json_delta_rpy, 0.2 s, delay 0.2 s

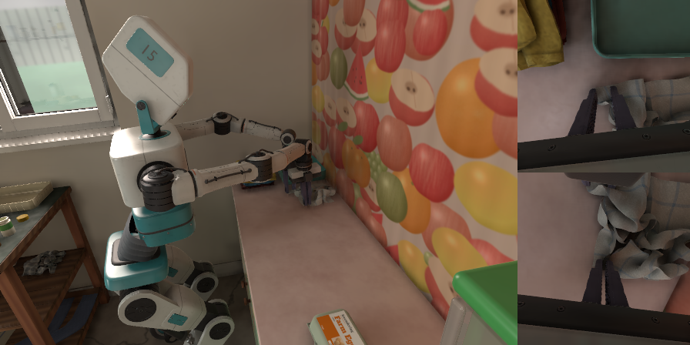R 619 -18 16, 7 0 -100, 99 -11 7, 7. L 608 121 13, 0 0 -100, 100 -7 0, 25. Base. Camera 62 -1010 701, 30 85 -43, 93 -36 -8

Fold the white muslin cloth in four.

{"left": {"position": {"x": 0.1, "y": 0.0, "z": 0.0}, "rotation": {"roll": 0.0, "pitch": 0.5, "yaw": -0.3}, "grip": 0.17}}
